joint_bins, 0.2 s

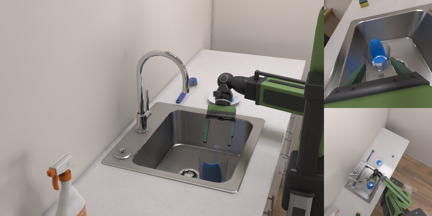R joints -77 32 44 -103 77, -9 520 901, -70 -7 -71, -10 100 0, 85. Torso joints 583. Camera -1402 166 1782, 82 35 -46, 38 -93 -2

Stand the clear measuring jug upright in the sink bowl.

128 128 128 128 128 198 144
